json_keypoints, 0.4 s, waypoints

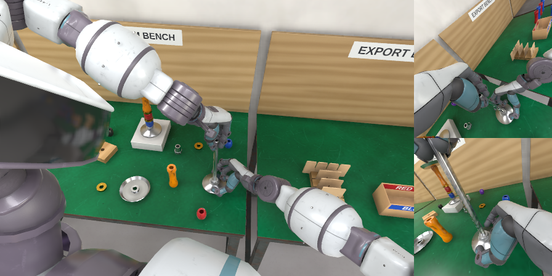R 606 -20 21, -28 72 -64, 93 36 -1, 37, tips 23 18 142, 22 98 144, 9 54 93. L 600 -23 232, 0 -1 -100, -95 32 -1, 4, tips 22 -47 153, 34 -68 155, 9 -74 154. Base. Camera 56 -215 865, 64 26 -73, 39 -92 1
{"right": {"points": [639.7, -106.4, 97.5, 579.0, -30.8, 21.2, 632.5, -10.0, 20.8], "thumb": [22.6, 18.3, 142.4], "index": [22.5, 97.8, 143.9], "middle": [8.7, 54.4, 93.2]}, "left": {"points": [599.6, -22.4, 351.7, 588.8, -19.5, 231.6, 611.2, -27.0, 231.7], "thumb": [21.7, -46.9, 153.5], "index": [33.9, -68.1, 155.0], "middle": [8.9, -73.6, 154.3]}, "base": [0.0, 0.0, 0.000]}

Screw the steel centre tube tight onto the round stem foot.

{"right": {"points": [638.6, -106.2, 89.1, 584.4, -28.4, 12.6, 624.0, -12.9, 12.1], "thumb": [16.6, 21.7, 142.2], "index": [21.5, 94.5, 143.2], "middle": [8.7, 54.3, 93.6]}, "left": {"points": [600.5, -21.2, 350.1, 593.5, -15.2, 230.1, 608.4, -28.5, 230.2], "thumb": [22.5, -55.9, 150.8], "index": [32.9, -64.2, 153.3], "middle": [8.4, -69.4, 152.5]}, "base": [-0.1, 0.0, 0.000]}
